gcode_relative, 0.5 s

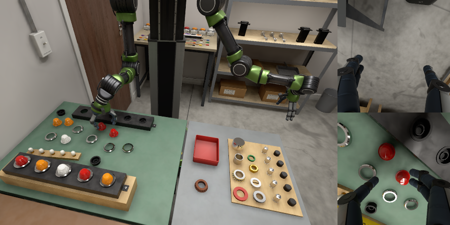R 457 -317 72, -1 -1 -100, -52 85 0, 66, tips 0 -42 146, 12 42 146, -12 41 147. L 295 725 58, 0 0 -100, -100 0 0, 126, tips 0 75 145, 12 -74 147, -12 -74 147. Camera 1165 -7 761, -76 2 -65, 1 100 3

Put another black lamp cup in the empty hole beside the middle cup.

T1 G91 G1 X114.8 Y-6.3 Z-13.3 A0.8 B0.0 C-1.0 S66.8
